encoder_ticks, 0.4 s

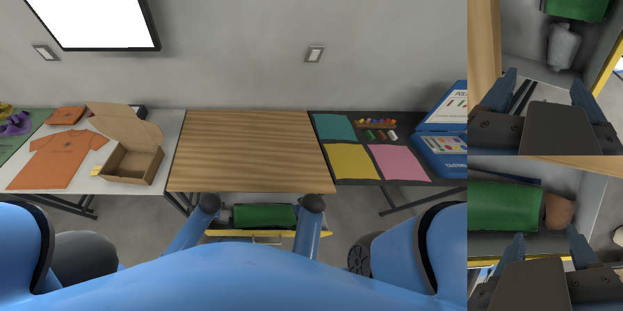R joints 21 -24 126 -9 -89 -39, 305 -335 820, 15 -22 -96, 29 -92 25, 64. L joints -35 -19 123 -7 -94 -57, 320 84 818, 22 1 -98, -98 1 -22, 83. Torso joints 688. Base. Head 0 56. Camera 100 0 1601, 56 0 -83, 0 -100 0
2282,1775,3483,1950,1030,1599,64,1652,1831,3445,1964,983,1404,83,688,0,0,2048,2048,2685

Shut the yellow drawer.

2175,1709,3554,1950,1004,1511,56,1684,1787,3539,1937,993,1364,86,688,0,0,2048,2049,2685
